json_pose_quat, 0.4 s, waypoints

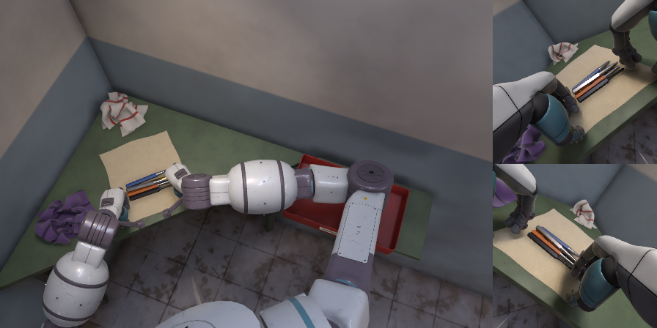R 652 -85 36, 1 0 -100, 99 15 1, 30, tips 21 33 153, 30 83 155, 6 83 154. L 646 104 37, 0 0 -100, -99 13 0, 29, tips 22 -33 154, 29 -83 155, 6 -83 155. Base. Camera 111 -87 1286, 40 -16 -90, -38 -92 0
{"right": {"position": [0.652, -0.085, 0.036], "rotation": [0.003, 0.653, 0.757, 0.002], "gripper": 0.030, "thumb": [0.021, 0.033, 0.153], "index": [0.030, 0.083, 0.155], "middle": [0.006, 0.083, 0.154]}, "left": {"position": [0.646, 0.104, 0.037], "rotation": [0.002, 0.658, -0.753, 0.001], "gripper": 0.029, "thumb": [0.022, -0.033, 0.154], "index": [0.029, -0.083, 0.155], "middle": [0.006, -0.083, 0.155]}, "base": [0.000, 0.000, 0.000]}

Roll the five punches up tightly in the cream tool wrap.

{"right": {"position": [0.654, -0.085, 0.021], "thumb": [0.021, 0.032, 0.153], "index": [0.029, 0.083, 0.155]}, "left": {"position": [0.649, 0.104, 0.022], "gripper": 0.030}}
